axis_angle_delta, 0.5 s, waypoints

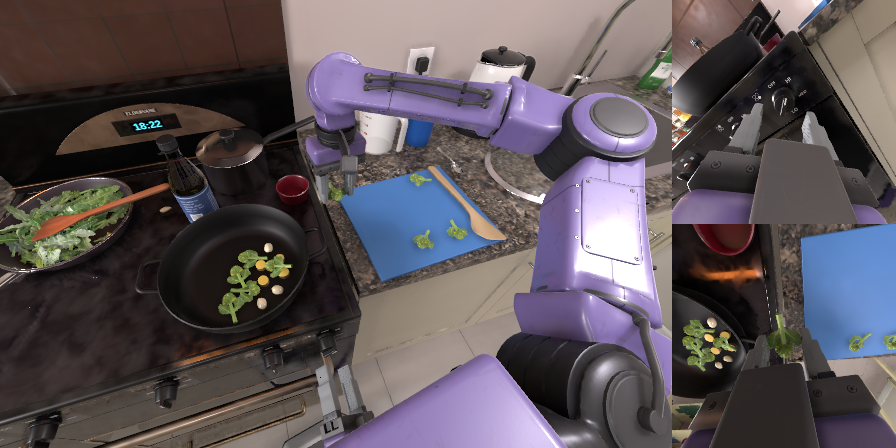R 499 -218 1046, 0 0 -100, -4 -100 0, 44. L 238 -90 848, 99 -17 0, -11 -63 -77, 56. Base. Head -26 50. Camera 119 -34 1445, 58 -28 -77, -44 -90 0

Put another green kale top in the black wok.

right position: 2.5 13.4 -3.1; rotation: 0.00 0.01 -1.00 10.0; gripper: 4.3
left position: 0.1 0.0 0.0; rotation: -0.71 -0.70 0.07 0.2
base: 0.0 0.0 0.0
head: 0.1 0.0
